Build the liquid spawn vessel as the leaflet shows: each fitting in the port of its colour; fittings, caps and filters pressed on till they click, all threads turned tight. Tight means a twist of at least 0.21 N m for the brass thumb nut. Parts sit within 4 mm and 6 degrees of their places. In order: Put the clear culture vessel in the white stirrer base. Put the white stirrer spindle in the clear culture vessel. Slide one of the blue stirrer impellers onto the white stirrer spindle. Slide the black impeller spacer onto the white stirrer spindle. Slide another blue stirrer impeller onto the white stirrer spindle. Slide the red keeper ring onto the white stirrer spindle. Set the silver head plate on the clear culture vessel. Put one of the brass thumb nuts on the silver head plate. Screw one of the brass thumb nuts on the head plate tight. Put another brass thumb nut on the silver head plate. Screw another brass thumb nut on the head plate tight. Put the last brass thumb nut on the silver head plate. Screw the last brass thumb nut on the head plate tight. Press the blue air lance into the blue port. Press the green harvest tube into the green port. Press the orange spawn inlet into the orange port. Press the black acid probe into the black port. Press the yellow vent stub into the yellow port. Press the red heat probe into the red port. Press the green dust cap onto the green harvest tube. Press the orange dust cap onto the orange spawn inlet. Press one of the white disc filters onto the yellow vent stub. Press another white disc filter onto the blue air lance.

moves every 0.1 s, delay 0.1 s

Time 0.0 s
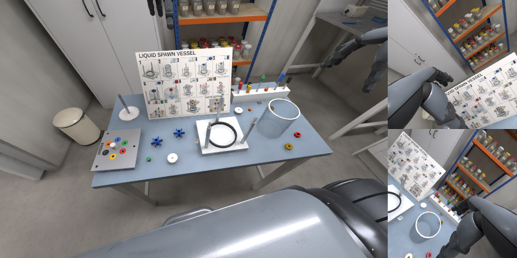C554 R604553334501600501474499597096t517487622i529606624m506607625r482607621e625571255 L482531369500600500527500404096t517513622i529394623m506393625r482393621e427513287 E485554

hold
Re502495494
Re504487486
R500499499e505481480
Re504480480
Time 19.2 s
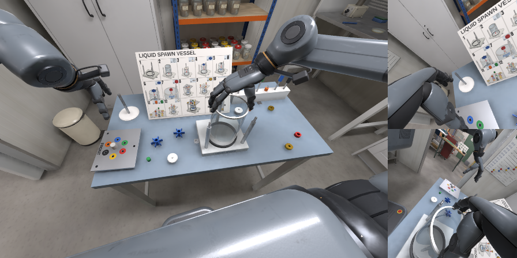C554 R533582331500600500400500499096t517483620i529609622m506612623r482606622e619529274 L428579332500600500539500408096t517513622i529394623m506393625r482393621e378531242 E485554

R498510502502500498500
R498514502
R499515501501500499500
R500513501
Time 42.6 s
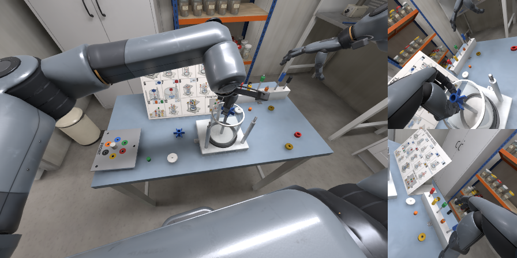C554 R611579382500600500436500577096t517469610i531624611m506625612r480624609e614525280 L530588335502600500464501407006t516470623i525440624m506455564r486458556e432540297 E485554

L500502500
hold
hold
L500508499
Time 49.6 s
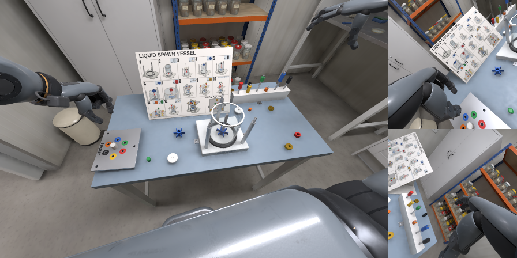C554 R624550389509595530434483573096t517469610i531624611m506625612r480624609e616526276 L431579320500600500483500402014t516475623i525433625m506457575r487460566e376533224 E485554

R519503515517500493500
R516505517517500492500e509517495
R513506520518501492500e510524497
R508508527520501491500e509529501
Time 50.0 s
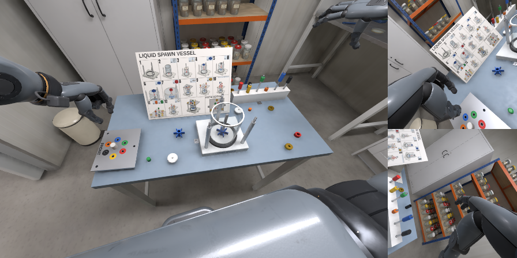C554 R633550396518584552432472568096t516469610i531624611m506625612r480624609e620533274 L431579320500600500483500402014t516475623i525433625m506457575r487460566e376533224 E485554

R501510529518501490500e506530506
R494508530517501489500e503529509
R484505533518500489500e500528511
R474503535518500489500e496527517
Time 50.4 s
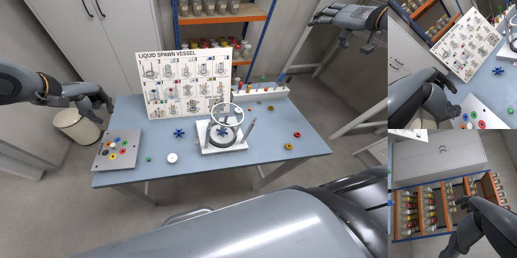C554 R633554409530563572428465560096t516469610i531624611m506625612r480624609e621545278 L431580320500600500483500402014t516475623i525433625m506457575r487460566e376533224 E485554

R464500537517501488500e492525520
R454494537516501488500e489524525
R443487536516501488500e485522529
R433479533517501487500e482518530
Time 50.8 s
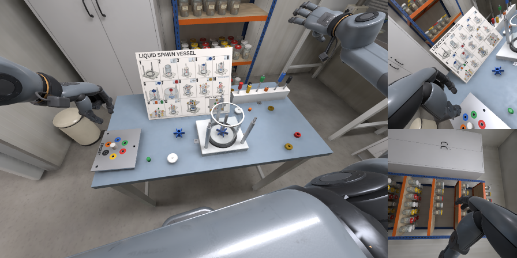C554 R616552426539537584423464552096t516469610i531624611m506625612r480624609e616555289 L431579320500600500483500402014t516475623i525433625m506457575r487460566e376533224 E485554

R428471529516502488500e478513532
R434467525514504493500e474508535
R451466522510508500500e473500533
R473471521504513508500e473492529
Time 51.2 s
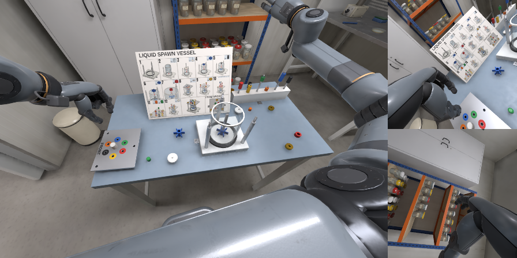C554 R586536439549512586422462550096t516469610i531624611m506626612r480624609e606558303 L431579320500600500483500402014t516475623i525433625m506457575r487460566e376533224 E485554

R489481519498516513500e473487528
R495489515493517515500e474483523
R495494510489517514500e474480521
R497500505486517515500e474477518 Le500501501
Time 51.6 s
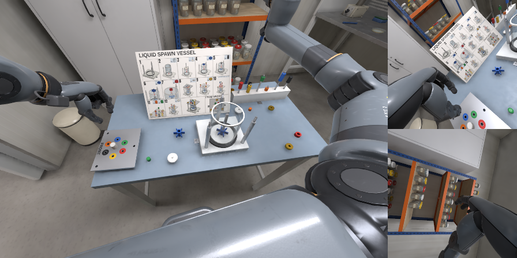C554 R582531446565530570446454570096t516469610i531624611m506626612r480624609e594550314 L431579320500600500483500402014t516475623i525433625m506457575r487460566e376533224 E485554

R504509501485518520500e477477514 Le500501501
R512518497486518526500e482480509
R516524494488519529500e485484507 Le501497500
R518525491489520530500e486486506
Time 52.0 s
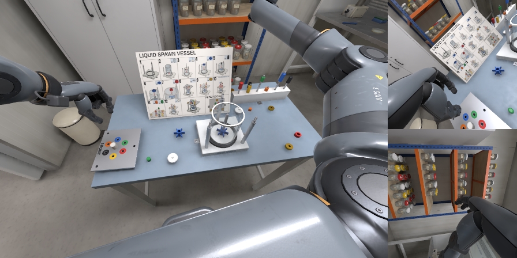C554 R586539444563566542484458589096t516469610i531624611m506626612r480625609e585542319 L431579320500600500483500402014t516475623i525433625m506457575r487460566e376533224 E485554

R514523489491520530500e488486504
R510520487492519528500e489488504
R506516486493518525500e491489502
R504513486494517522500e492490502
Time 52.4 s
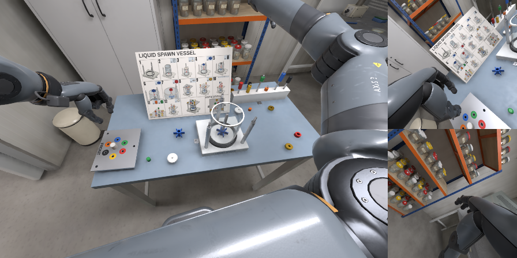C554 R590548439540589520521470593096t516469610i531624611m506626612r480625609e580536321 L431579320500600500483500402014t516475623i525433625m506457575r487460566e376533224 E485554

R502510487494516520500e491491501
R500508488495514518500e492492502
R498505489496512515500e494493502
R497503490496510512500e495494500
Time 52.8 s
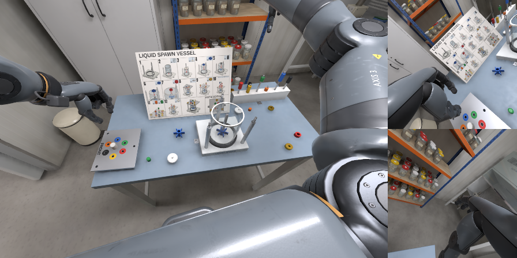C554 R589554432512599505551489585096t516469610i531624611m506626612r480625609e577533321 L431579320500600500483500402014t516475623i525433625m506457575r487460566e376533224 E485554

R497502492496507509500e494494501
R499502494497506507500e495496500
R499500496499504505500
R499500497499502503500
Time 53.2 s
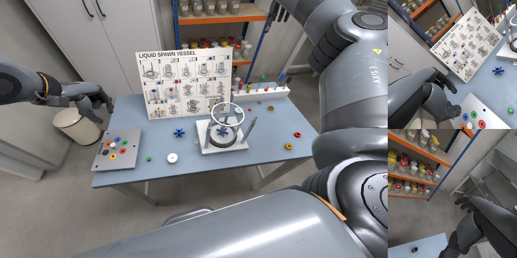C554 R588555430502600501559498581096t516469610i531624611m506626612r480625609e576531321 L431579320500600500483500402014t516475623i525433625m506457575r487460566e376533224 E485554

hold
hold
hold
Rt500500501i500499501m500499501
Rt500503504i499495505m500497503r501491504
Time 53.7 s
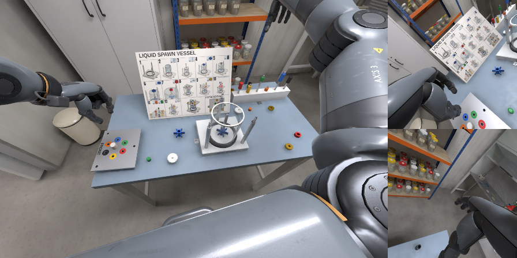C554 R587555429500600500560500580096t517469611i531624612m506625613r480624609e576531321 L431579320500600500483500402014t516475623i525433625m506457575r487460566e376533224 E485554

Rt500510508i499489509m500491507r504457506
Rt500515509i499488508m500486509r506425483
Rt500514507i498486507m500485509r505432460
Rr502463455
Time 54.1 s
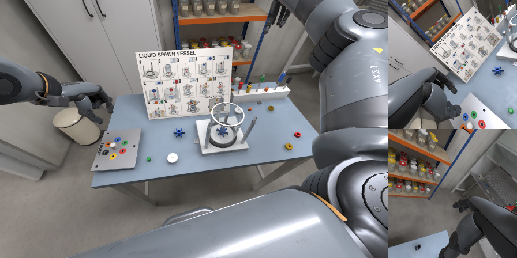C554 R587555429500600500560500580096t517483620i530611621m506612622r487550595e576531321 L431579320500600500483500402014t516475623i525433625m506457575r487460566e376533224 E485554

hold
hold
Rr500499496
Rt500505502i499495502m500498500r500500498
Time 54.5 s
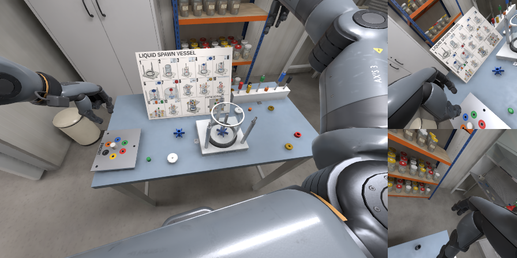C554 R587555429500600500560500580096t517487622i529606623m506607625r487540568e576531321 L431579320500600500483500402014t516475623i525433625m506457575r487460566e376533224 E485554

R500506500t500511502i499488502m500493500
R500515500t500514501i498484501m500488500
R501529500m500488500
R500541500t500507500i499491499m500488500
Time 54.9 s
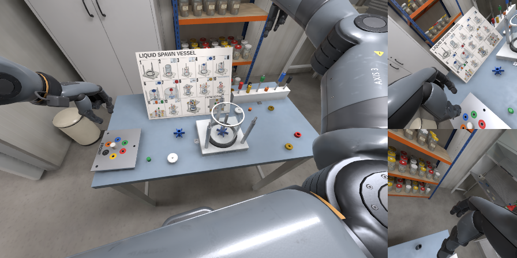C554 R587561429500600500560500580076t517500625i528590625m506596625r487540567e579534321 L431579320500600500483500402014t516475623i525433625m506457575r487460566e376533224 E485554

R500551499i499489500m500488500
R499557499t500503498i499488500m500488500e515518496
R500558499t500509500i499490500m500488500e510517498
R500557500t500512500i500495500m500490500
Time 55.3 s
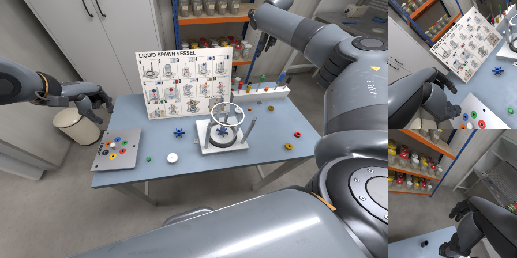C554 R587588429500600500560500580052t517509624i526576625m506579625r487540567e586542319 L431579320500600500483500402014t516475623i525433625m506457575r487460566e376532224 E485554

R500555500t500512500i500497500m500495500
R499551499t500501500i500498500m500499500
R499541499t500509499i499493499m500494499r500500498
R500530499t500502500i500499500m500499500r500499500
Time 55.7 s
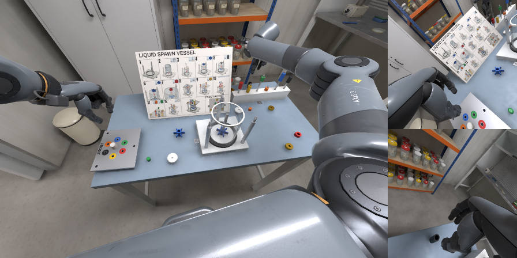C554 R587607429500600500559500580041t517516624i526572624m506574624r487540566e586551319 L431579320500600500483500402014t516475623i525433625m506457575r487460566e376532223 E485554

R500520500t500507499i500498499m500497499r500499500
R500513500t500500501i500503500m500502500r500500501
R500509500
R500506500t500499500
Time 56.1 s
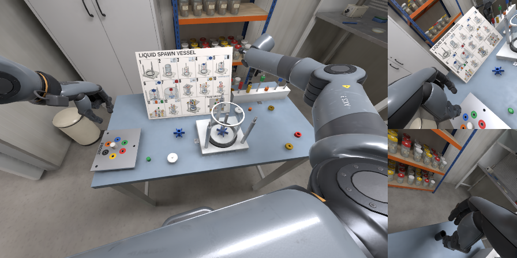C554 R587614429500600500559500580037t517520624i526573624m506574624r487540567e585554319 L431579320500600500483500402014t516475623i525433625m506457575r487460566e376533224 E485554

R500503500
hold
hold
R500505499t500502500m500499500
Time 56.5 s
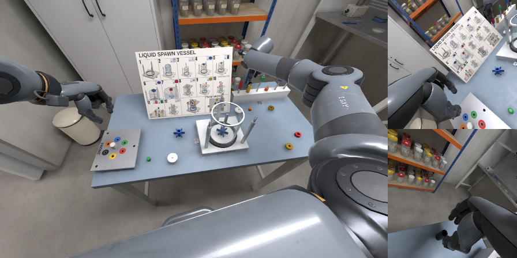C554 R587615429500600500559500580037t517520623i526573624m506574624r487540567e585555319 L431579320500600500483500402014t516475623i525433625m506457575r487460566e376533224 E485554

R500512498500501500500t500505500i500497500m500496500
R500518498
R500520499t500504500i500496500m500496500e496505501
R500518499t500503500i500497500m500496500
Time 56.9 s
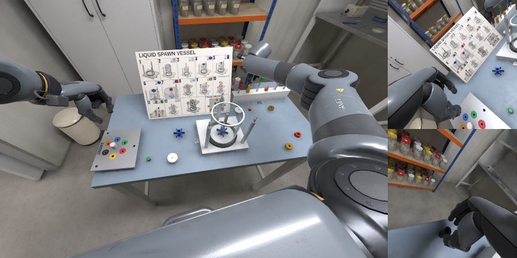C554 R587622429500600500560500580029t517525623i526570624m506570624r487540567e584557319 L431579320500600500483500402014t516475623i525433625m506457575r487460566e376533224 E485554

R499513500t500503500i500497500m500496500
R500508499t500503500i500497500m500496500
Rt500503500i500497500m500496500
Rt500503500i500497500m500496500
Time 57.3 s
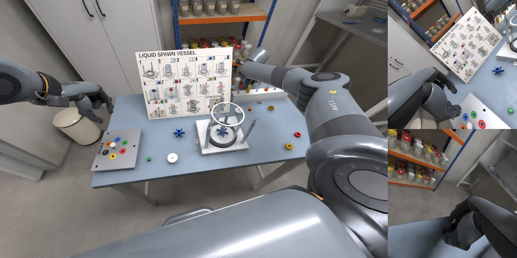C554 R587626429500600500560500580021t517528623i525567624m506565624r487540567e583559320 L431579320500600500483500402014t516475623i525433625m506457575r487460566e376533224 E485554

Rt500503500i500497500m500496500
Rt500504500i500497500m500496500
Rt500504500i500497500m500496500
Rt500499500i500497500m500501500
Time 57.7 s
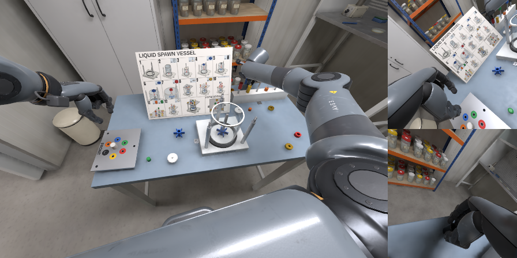C554 R587626429500600500560500580014t517531624i525563624m506561625r487540567e583559320 L431579320500600500483500402014t516475623i525433625m506457575r487460566e376533224 E485554

R500498500i500496500m500501500
R500490500500498500500i500498500
R499480499500496500500t501511497i500498499m500495498r500500499
R496468493500491500500t502518495i500496498m500492497r500500497
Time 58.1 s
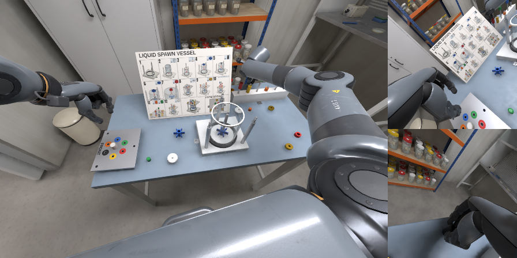C554 R587621428500600500558500582014t517531623i525561624m506561624r487540566e585557319 L431579320500600500483500402014t516475623i525433625m506457575r487460566e376533223 E485554

R492458486500484500500t501513497i500497499m500494498
R488453478500478501500t501513496i500494498m500493497r500500497
R483453470500475501500t501514496i499492498m500492497r500500497
R479456464499474500500t501517494i499491497m500490496r500500497
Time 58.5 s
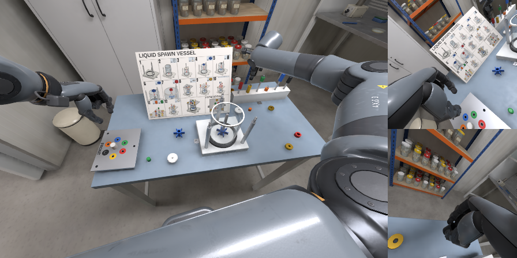C554 R581602419500600501531499595011t517534623i525561624m506561624r487540562e600545309 L431579320500600500483500402014t516475623i525433625m506457575r487460566e376533224 E485554

R477460461499473500500t502519493i499490497m500489496r500500497e527471467
R476463459499472501500t502522492i499490496m500488495r500500497
R475466457499472501500t502523491i499489496
R474468455499472501500m500488494r500501498
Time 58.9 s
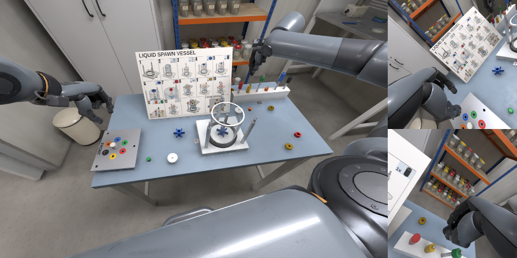C554 R570585399501600501485499599010t517534623i525561624m506560624r487540559e611534295 L431579320500600500483500402014t516475623i525433625m506457575r487460566e376533224 E485554

R473471454499471501500
R472473454499471501500
R472475453499471501500r500501499
R472478453498471501500
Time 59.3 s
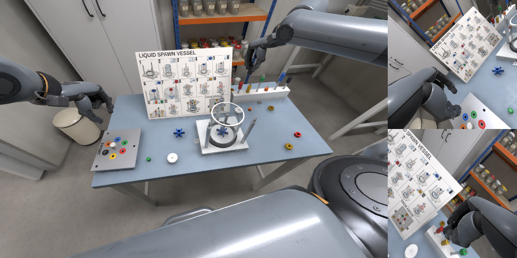C554 R560574382501600502450499587010t517534623i525561624m506560624r487541558e616528282 L431579320500600500483500402014t516475623i525433625m506457575r487460566e376533224 E485554

R473481453498471501500
R473483454499471501500
R473485454499471501500
R473490455499471500500
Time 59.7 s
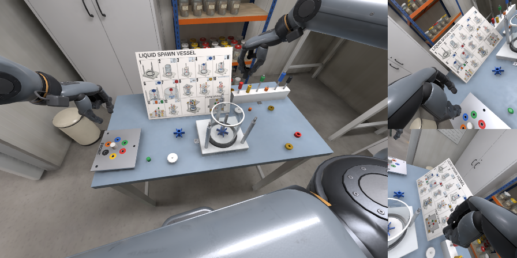C554 R548567361500600501418500558010t517534623i525561624m506560624r487542557e617525275 L431579320500600500483500402014t516475623i525433625m506457575r487460566e376533224 E485554

R474493456499472500500
R474499457498471501500
R476505460498471501500
R479513465499472501500
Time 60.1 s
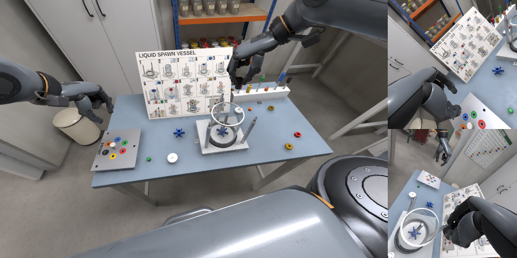C554 R537567343501600501402501518010t517534623i525561624m506560624r487542557e618524274 L431579320500600500483500402014t516475623i525433625m506457575r487460566e376533224 E485554

R483521470499474501500
R489526480499480501500
R494526490499486500500
R498520496499493500500
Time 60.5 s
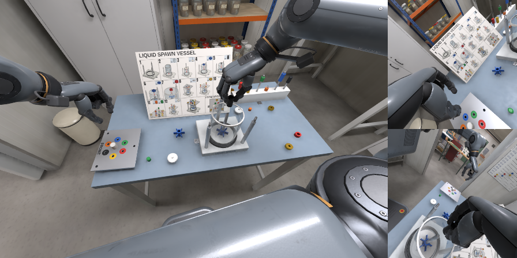C554 R532577334500600500401500488010t517534623i525561624m506560624r487542557e617525277 L431579320500600500483500402014t516475623i525433625m506457575r487460566e376533224 E485554

R499514499
R500509500
R500505500
R500502500
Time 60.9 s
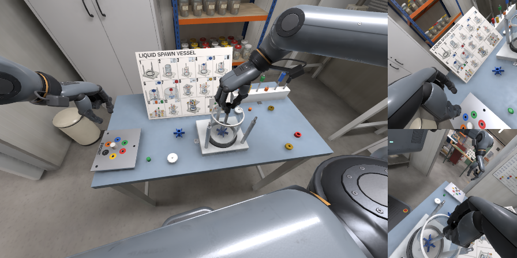C554 R532582334500600500401500486010t517534623i525561624m506560624r487542557e617526278 L431579320500600500483500402014t516475623i525433625m506457575r487460566e376533224 E485554

R500501500
hold
hold
R501500500501500501500
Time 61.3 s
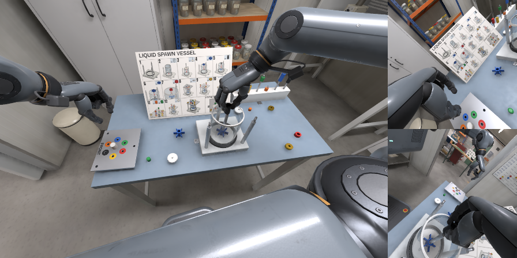C554 R532582333500600500401500486010t517534623i525561624m506560624r487542557e617526278 L431579320500600500483500402014t516475623i525433625m506457575r487460566e376533224 E485554

R502501501502500501500
R503502501502500502500
R503503501502500502500
R502506501
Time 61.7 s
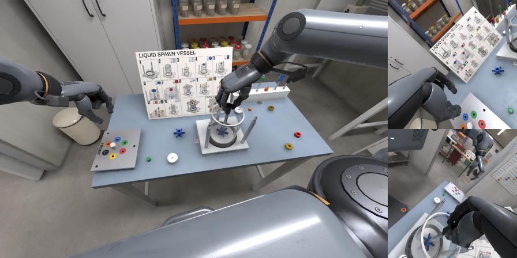C554 R533583334498600503401498486010t517534623i525561624m506560624r487542557e617525276 L431579320500600500483500402014t516475623i525433625m506457575r487460566e376533224 E485554

R501509500
R500509500
R500508500
R500505500
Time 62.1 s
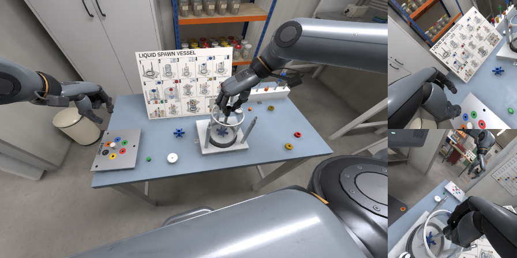C554 R533587334498600503401498486010t517534623i525561624m506560624r487542557e617526277 L431579320500600500483500402014t516475623i525433625m506457575r487460566e376533224 E485554

hold
hold
R500508500
R500518499t503522491m500487493r500501499
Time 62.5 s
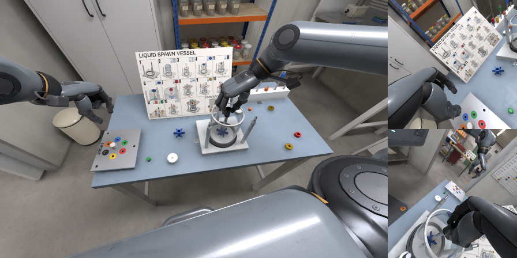C554 R533589334498600503401498486010t517534623i525561624m506560624r487542557e617526277 L431579320500600500483500402014t516475623i525433625m506457575r487460566e376533224 E485554

R499524499
R499525500
R500521500
R500515500
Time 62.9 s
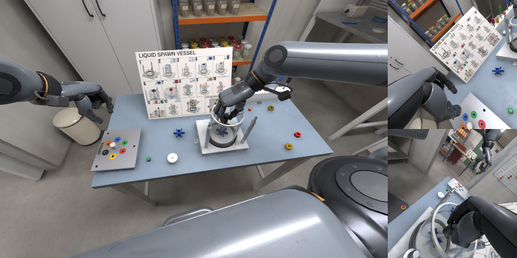C554 R533599334498600503401498486010t518534623i525561624m506560624r486543556e617528279 L431579320500600500483500402014t516475623i525433625m506457575r487460566e376533223 E485554

R500507499
hold
hold
hold
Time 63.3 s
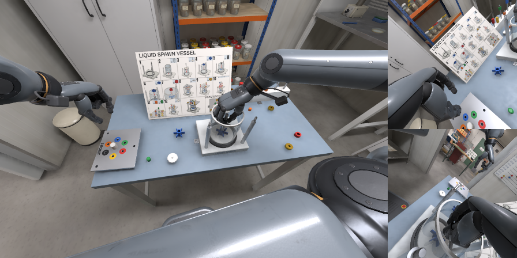C554 R533601334498600503401498486010t518534623i525561624m506560624r486543556e617529280 L431579320500600500483500402014t516475623i525433625m506457575r487460566e376533224 E485554

R500500501500499501500t501511496i500495498m500493497 L503491501500499500500t500505500i500494500
R500500501500498501500t500499500i500499500m500499500 L509484503500498500500t500511500i501489500
Ri500501500m500501500 L524489508500496501500t500511500i501488500
Rt500499500i500502500m500502500 L539500514499494501500i501493500
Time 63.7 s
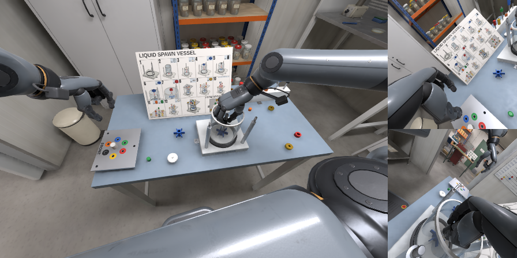C554 R533601334497600503401497484014t517531623i525562624m506561624r486543556e617529281 L438575323500600500487500401030t516485623i526422625m506457575r487460566e376534230 E485554

R500500500t500499500i500502500m500502500 L546514517499493500500
R500498501t500498500i500503500m500503500 L548526517500493500500
R500490500t500497500i500504500m500504500 L548533516501494500500
R500480499t500497500r500499502 L546536515501494500500
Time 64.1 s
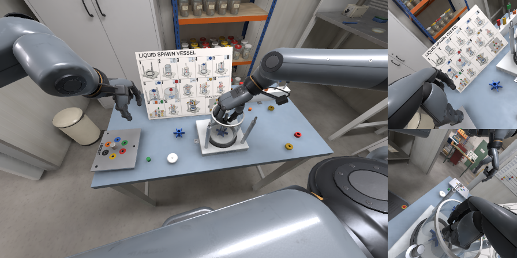C554 R533599334497600503401497484019t517529623i525565624m506564624r486543556e617528279 L457585329500600499496499400032t516487623i527420625m506457575r487460566e381542256 E485554

R500471499t500497500m500503500r500499505 L542538514501494500500
R500464500500500499500r500499505 L541541513500495500500
R504459504498501498500r500499505 L537542513500495500500
R510457508497503497500r500499505 L533541511501495500500
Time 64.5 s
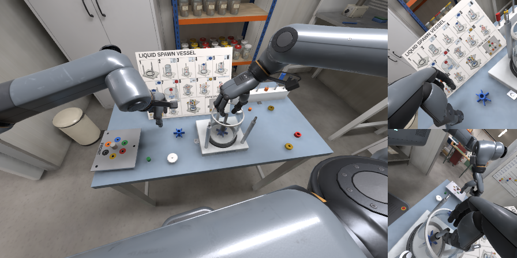C554 R534581335499600502401499485024t517527623i525567624m506567624r487541562e617526277 L476605337500600499506499400032t516487623i527420625m506457575r487460566e393551275 E485554

R522459515498504498500r500499505 L525535508501496500500
R535466522499504499500 L516527505500497500500
R544476527499504500500 L509519503
R549486530500504500500t499499500 L504513502501499500500
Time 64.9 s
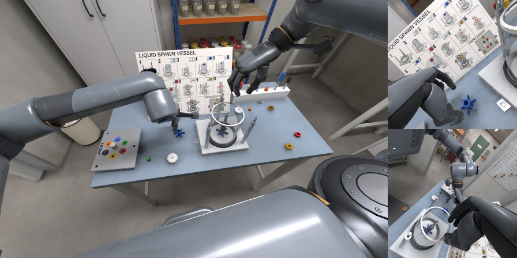C554 R550568345500600500400500492024t517527623i525567624m506567624r487540566e617525275 L483615339499600500510500400032t516487623i527420625m506457575r487460566e401558282 E485554

R550494531500504500500 L502509501
R551498531500504499500 L501506500500499499500
R550502531500503499500
R550505531500503499500 L499501500500500500500
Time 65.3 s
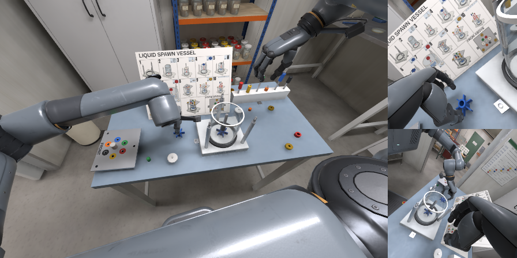C554 R570567357500600500400500497025t517526623i525567624m506567624r487540566e617526278 L483617339500600500511500401032t516487623i527420625m506457575r487460566e402559283 E485554

R550508531500504499500e495505517
R550511531500504499500e493505520 L500500500
R549511531501504500500e491507526
R548514530500504499500e487509529
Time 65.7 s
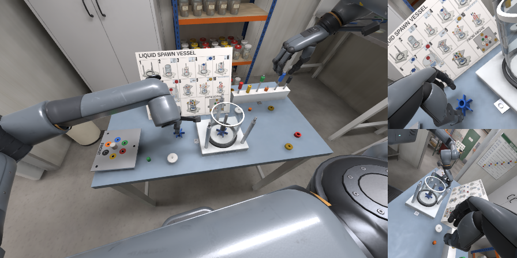C554 R592571370499600500400499503025t516526623i525567624m506567624r487540566e614529287 L483618339500600500510500401032t516487623i527420625m506457575r487460566e402559283 E485554

R544515528500503499500
R538515525501503499500
R528515518501503499500
R517512511500503499500
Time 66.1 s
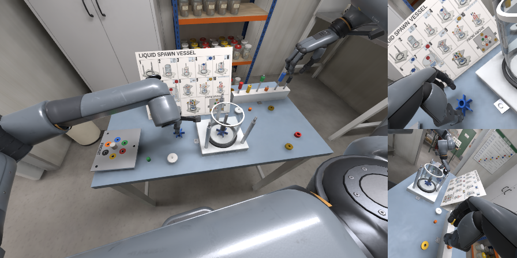C554 R609578380499600500400499507025t516526623i525567624m506567624r487540566e607534300 L483618339500600500510500401032t516487623i527420625m506457575r487460566e402559282 E485554

R508506505
hold
hold
hold
